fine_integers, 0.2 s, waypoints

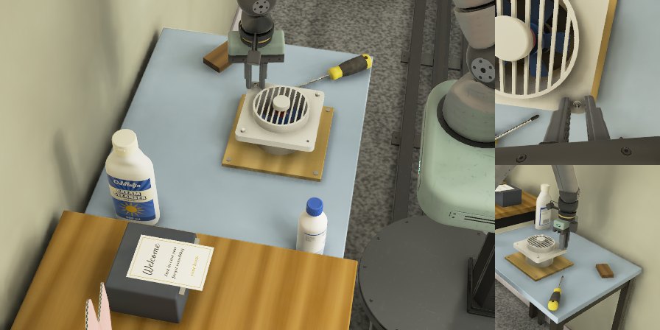R 495 -22 825, 0 0 -100, 97 23 0, 17. Camera 279 1111 1932, 13 -63 -77, -98 -20 0
49465,-2191,82488,19451,24645,-27,1650

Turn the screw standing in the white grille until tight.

49464,-2193,82488,13407,28386,-19,1650
